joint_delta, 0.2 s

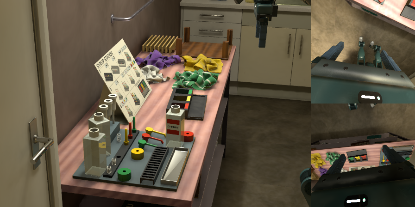R joints 125 27 -95 95 -58 98 -111, 409 -81 462, 0 0 -100, 0 100 0, 110. L joints 126 44 -104 98 117 -98 53, 436 201 438, 0 0 -100, 0 -100 0, 110. Torso joints 463. Base. Camera 616 1842 884, 9 -92 -39, -99 -10 0

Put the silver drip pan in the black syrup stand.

R499498500497500501499500 L499501500498500500498500 B522520515
